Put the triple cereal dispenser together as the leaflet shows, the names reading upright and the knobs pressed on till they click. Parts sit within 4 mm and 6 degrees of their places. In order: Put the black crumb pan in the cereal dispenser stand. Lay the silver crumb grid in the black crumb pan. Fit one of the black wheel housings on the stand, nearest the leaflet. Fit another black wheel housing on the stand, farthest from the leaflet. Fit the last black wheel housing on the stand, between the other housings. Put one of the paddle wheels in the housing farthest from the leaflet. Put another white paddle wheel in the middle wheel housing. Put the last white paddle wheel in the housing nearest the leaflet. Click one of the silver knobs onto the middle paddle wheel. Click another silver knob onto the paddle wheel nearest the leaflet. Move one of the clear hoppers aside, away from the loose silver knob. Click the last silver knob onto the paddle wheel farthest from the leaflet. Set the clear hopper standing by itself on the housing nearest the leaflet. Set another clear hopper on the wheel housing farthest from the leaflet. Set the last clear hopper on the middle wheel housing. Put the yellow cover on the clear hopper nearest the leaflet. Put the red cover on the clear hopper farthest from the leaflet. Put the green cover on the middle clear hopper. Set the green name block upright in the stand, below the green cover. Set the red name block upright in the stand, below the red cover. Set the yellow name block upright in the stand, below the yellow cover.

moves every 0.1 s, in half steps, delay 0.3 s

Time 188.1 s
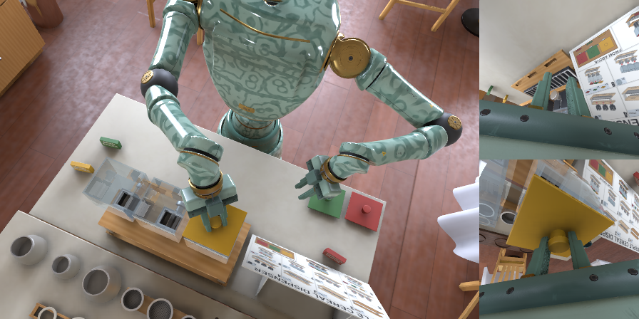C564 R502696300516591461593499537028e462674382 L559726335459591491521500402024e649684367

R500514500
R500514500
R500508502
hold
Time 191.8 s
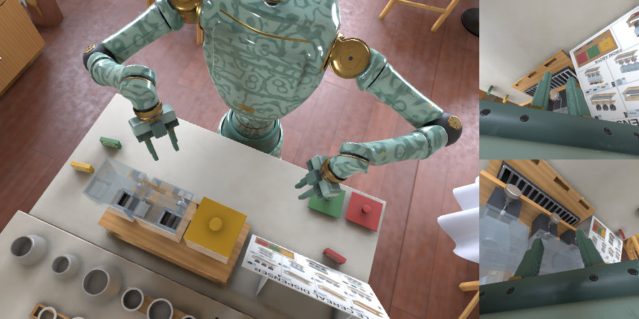C564 R463711355522590463585501552050e412697421 L559726335459591491521500402024e649684367

R446544579502494500500e482500619
R456534564502494500500e488490597
R469524546e494486570
R484514524
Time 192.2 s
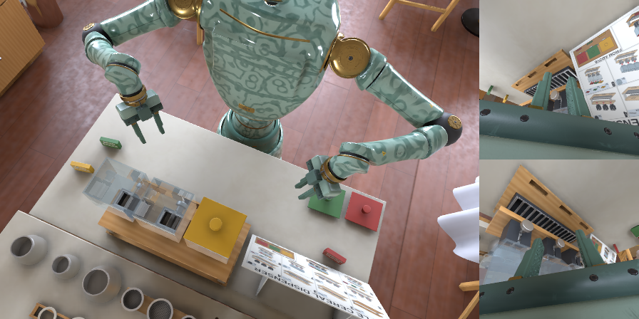C564 R450721373524590464582500557050e404702447 L559726335459591491521500402024e649684367

R495504509
hold
R500500500
hold
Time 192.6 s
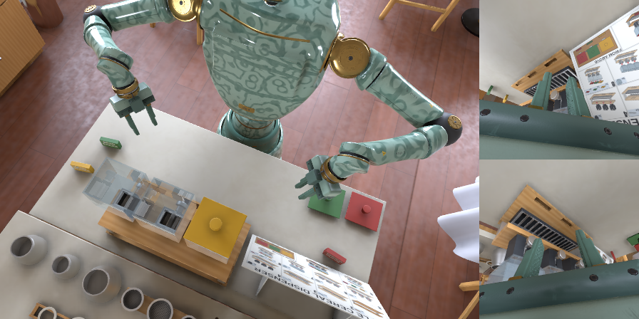C564 R444726381525590465581500558050e402699463 L559726335459591491521499402024e649684367

hold
hold
R500502500
hold
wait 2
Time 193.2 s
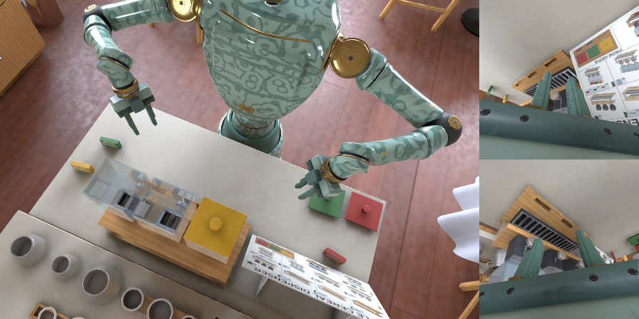C564 R444726381525590465581500558050e402699463 L559726335459591491521500402024e649684367

B500497500
B500488500
B500477500
B499466500
B499458500
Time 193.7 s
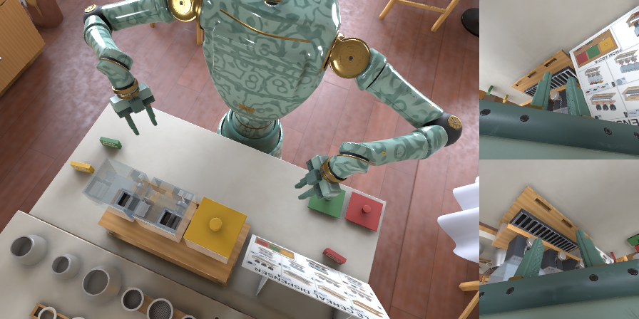C564 R444726381525590465581500558050e402700464 L559726335459591491521500402024e649684367

B499454500
B499453500
B499455500
B499461500
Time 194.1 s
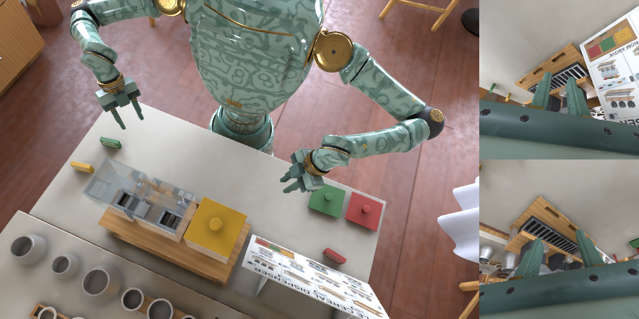C564 R431726387525590465581500558050e389700469 L546726341459591491521500402024e636684372

B500470500
B500482500
hold
hold
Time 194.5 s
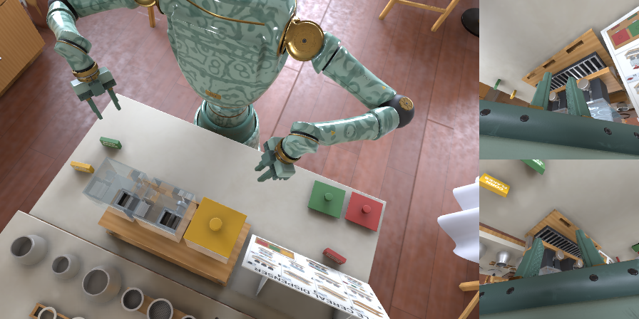C564 R413726395525590465581500558050e372700477 L528726348459591491521499402024e618684380

hold
hold
hold
hold
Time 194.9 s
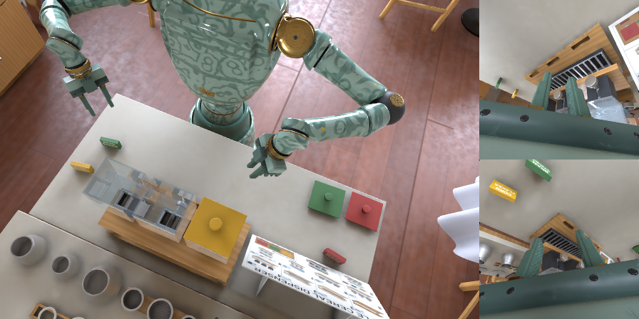C564 R409726396525590465581500558050e367700479 L524726350459591491521499402024e614684382

R502498500
hold
hold
L527510498500498500526
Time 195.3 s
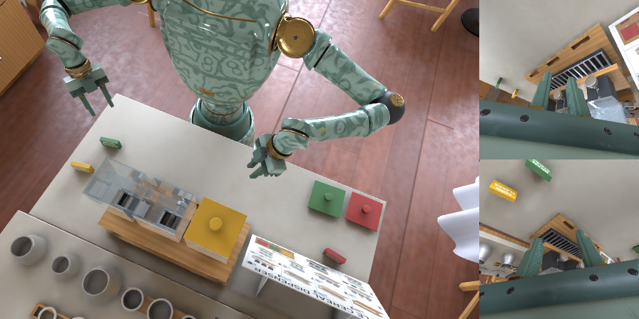C564 R409726396525590465581500558050e367700479 L524726350459591491521500402024e614684382

L555522494500496500500
L582530492500490498500
L596536492501482496500
L600538491503476496500
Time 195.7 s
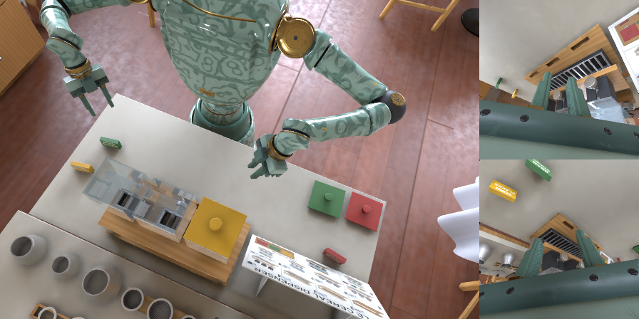C564 R409726396525590465581500558050e367700478 L526727350459591490522500402032e616682384

L603538489503472496500
L605540487501470496500
L605540489501472496500
L603538489500472498500
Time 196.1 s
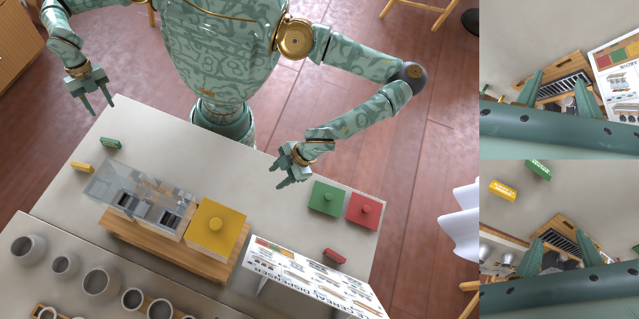C564 R409726396525590465581500558050e367700478 L546735348462591486534500406050e624667396

L603538489500470498500e506480529
L605540489500470498500e503490519
L603540489498470498500e502494512
L603540489498470498500
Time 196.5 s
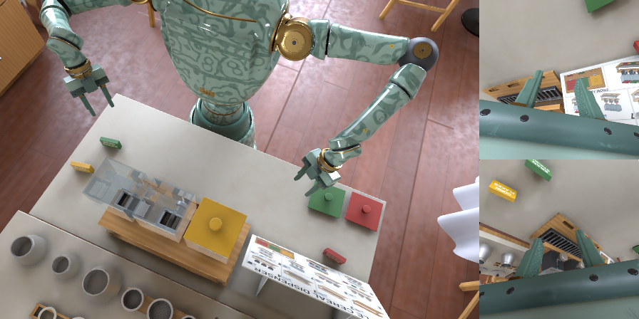C564 R409726396525590465581500558050e367700478 L568744345467592479554500416050e625655404

L603538489498470500500
L603538489498470500500
L603538489498470500500
L603540489498472502500
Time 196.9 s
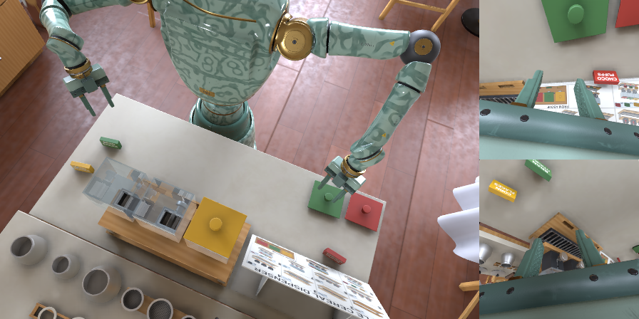C564 R409726396525590465581500558050e367700478 L591753342473592472572500430050e626654408

L601544489498472502500
L595546490496476501500
L584550490498480500500
L557550494498488500500
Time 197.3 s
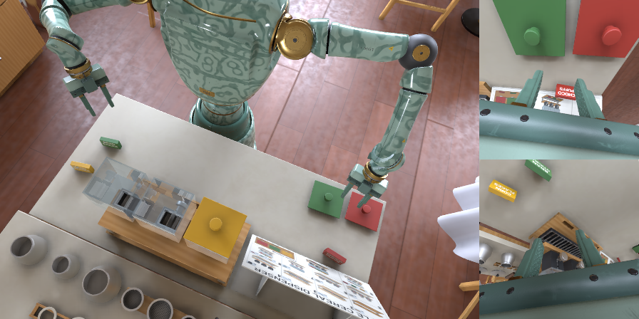C564 R409726396525590465581500558050e367700478 L614762339479591466585500448050e627659409

L527544498
L508526499
hold
hold
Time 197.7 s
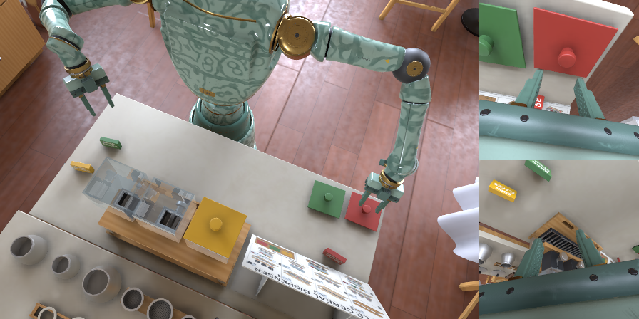C564 R409726396525590465581500558050e367700478 L632773337483591461592500461050e627669405

hold
L500518500500498500500
L500534500500498502500
L500534500
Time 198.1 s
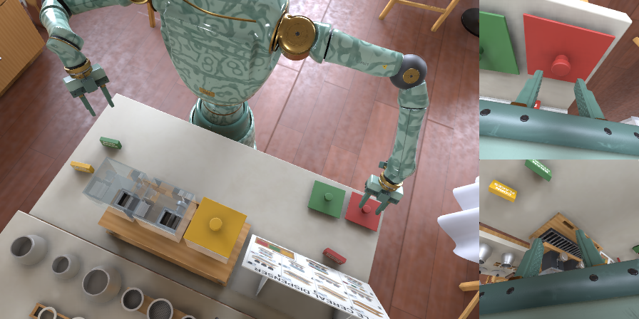C564 R409726396525590465581500558050e367700478 L633776337484591461592500461050e627671404

L500526502498498500500
L498516502
hold
hold
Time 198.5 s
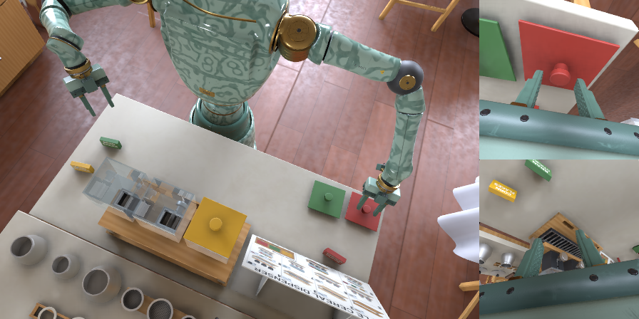C564 R409726396525590465581500558050e367700478 L633782337483590461593501462050e626676402

L500500502500500500460
L500500502500500500460
L500498500500500500460
L500498500500500500471
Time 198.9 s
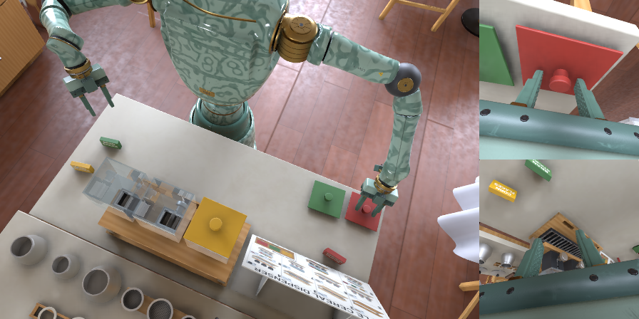C564 R409726396525590465581500558050e367700478 L632784337484590460593500463050e626677402

hold
hold
hold
hold
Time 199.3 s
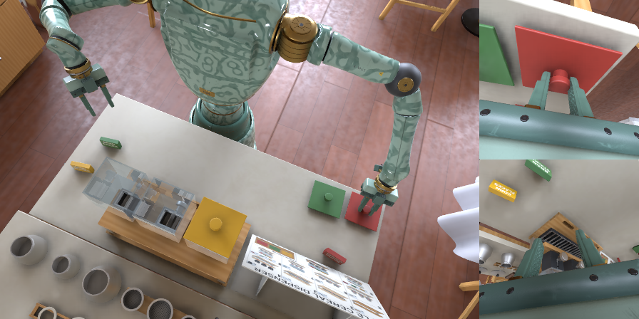C564 R409726396525590465581500558050e367700478 L632784337484590460593500463028e626677402

hold
L498496500
L494478501500500502500
L486454502
L457436504
L423428503
L401428502e504446525
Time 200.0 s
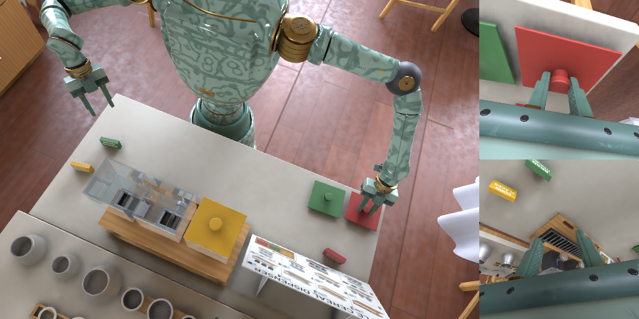C564 R409726396525590465581500558050e367700478 L632782337483590460593501463028e626677404

L389430502e500454514
L388432504e498462512
L386432503e499476510
L386430503e499490506
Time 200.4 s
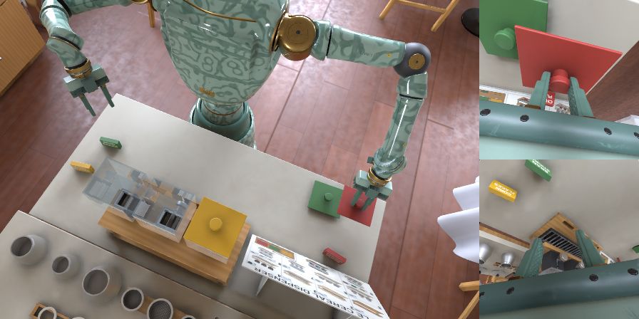C564 R409726396525590465581500558050e367700478 L617767338484590460593500463028e628666411

L388430504500500500500
L390432504
L390434504
L388432504
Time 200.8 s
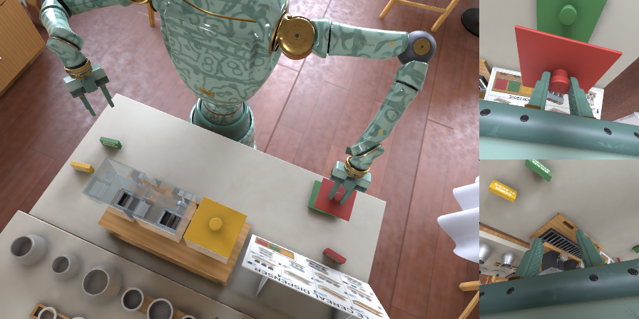C564 R409726396525590465581500558050e367700478 L593752339484590460593500463028e628660413

L388430504500500502500
L388432504
L388432504
L389432502
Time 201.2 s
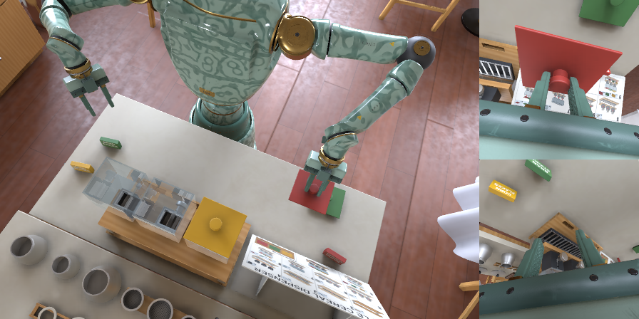C564 R409726396525590465581500558050e367700478 L569737340484590460593500463028e627662408

L389432498e435556389
L390434494e414542384
L388434492500500500500e398520386
L388434490
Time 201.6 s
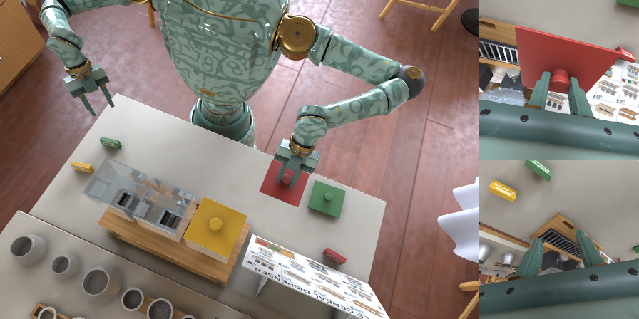C564 R409726396525590465581500558050e367699478 L545722341484590460593500463028e621673391

L389434488
L389434488
L389434488
L391434486
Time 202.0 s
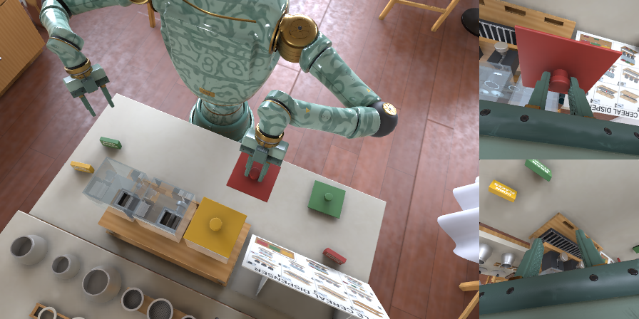C564 R409726396525591465581500558050e367700478 L521707339484590461593500462028e600677366

L391434486
L391434486e387458483
L391436488
L391436486
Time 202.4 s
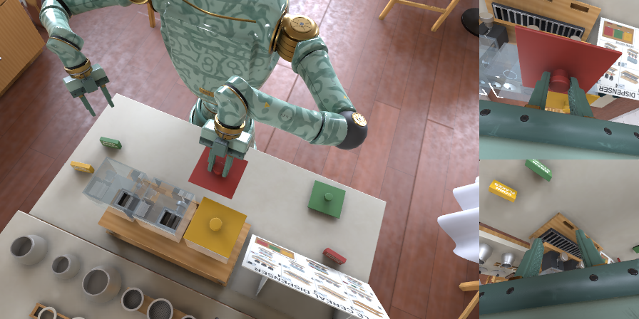C564 R409726396525590465581500558050e367700478 L497693336485591461593500463028e574667353

L391436486
L391438486
L391438484e377468538
L393450484e375480550
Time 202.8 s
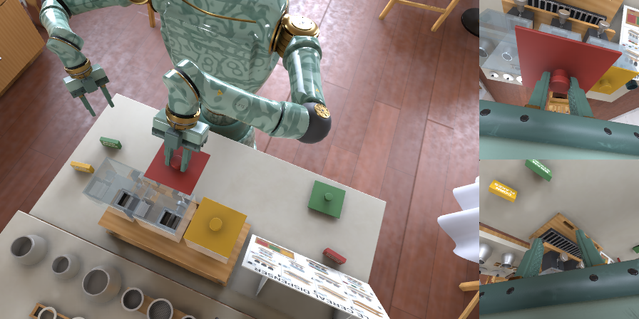C564 R409726396525591465581500558050e367700478 L473678332485591461593500463028e548656352

L395466485
L415512487498500502500
L439564491
L467600491498502502500
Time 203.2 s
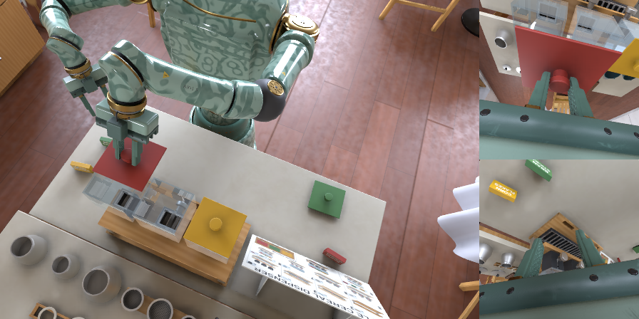C564 R409726396525590465581500558050e367700478 L448665329485591462593500463028e521648361

L489610494
L500596498
L504572501
L504540501
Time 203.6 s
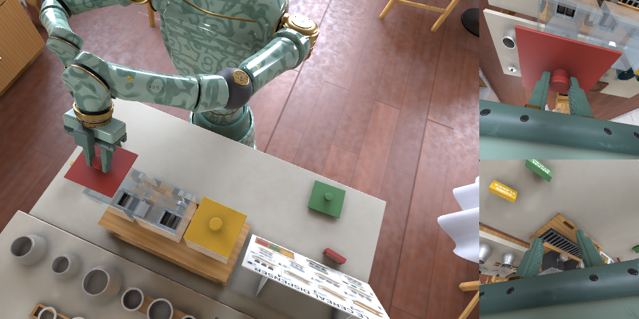C564 R409726397525590465581500558050e367700478 L434673328485591461593499463028e507654367

L502514500
hold
hold
L502512502
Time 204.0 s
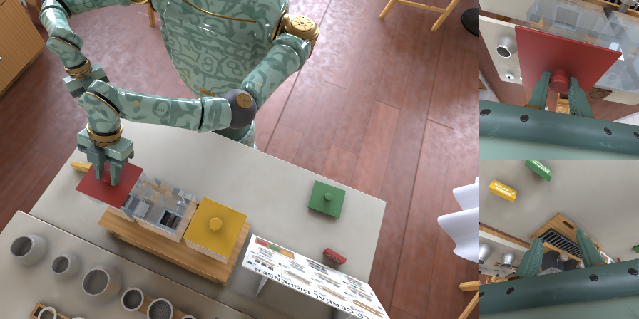C564 R409726396525590465581500558050e367700478 L434692327484591461592500462028e510664362

L504526503
L504520503
hold
L502504502
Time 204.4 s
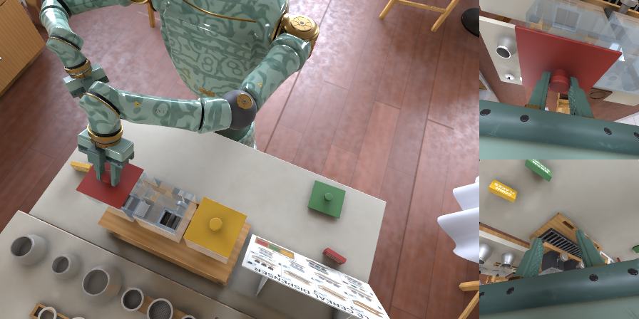C564 R409726396525590465581500558050e367700478 L434693327484591461593500462028e511665362

L500510500
L500514500
L502514500
L502508500
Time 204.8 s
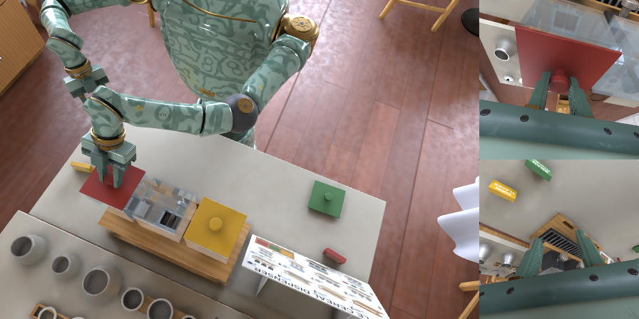C564 R409726396525590465581500558050e367700478 L434696328484591461593500462028e512667362

hold
hold
L500504500500500500522
hold
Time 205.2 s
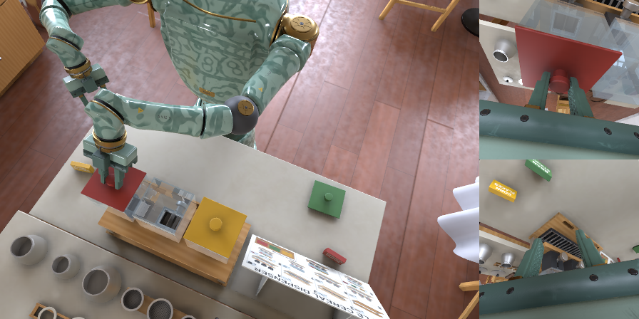C564 R409726396525590465581500558050e367700478 L434699328484590461593500462028e512669361

hold
hold
hold
hold
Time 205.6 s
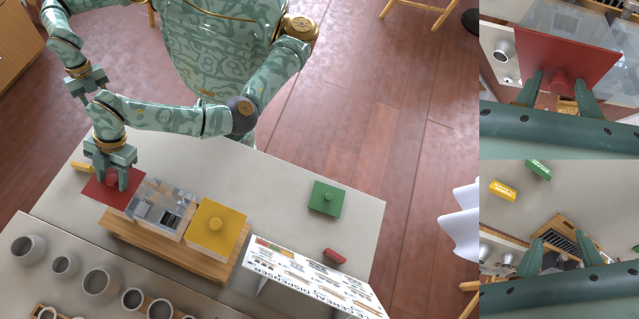C564 R409726396525590465581500558050e367700478 L434699327484590461593500462050e512669361

hold
hold
L502500500
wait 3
L506474511
L511448520
L515434518
L525438512502498500500
L553472508502496500500
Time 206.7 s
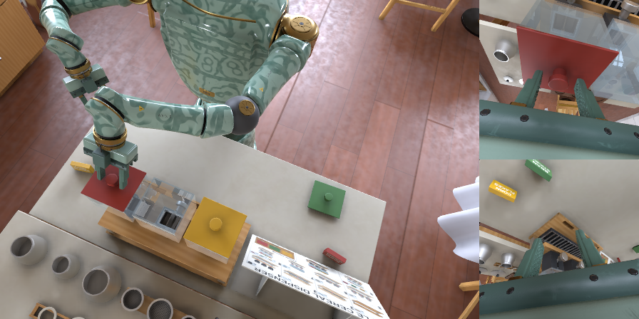C564 R409726396525590465581500558050e367700478 L435696329484591461592500462050e512668361

L584512508500492500500
L602540509502490498500
L604548509504488499500
L600550511504484499500
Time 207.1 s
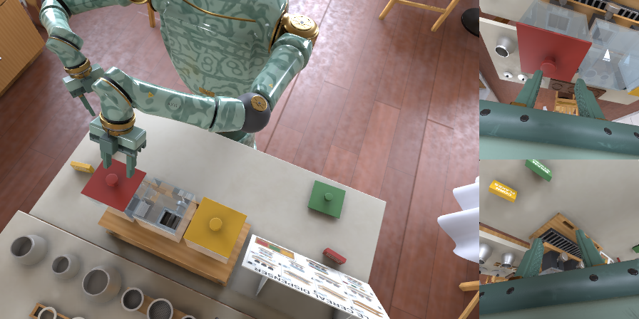C564 R409726396525590465581500558050e367700478 L444687332484590460593500464050e518662358

L600552511504484499500
L601554511502484498500
L601554511502484498500
L600554511504484499500e587528503
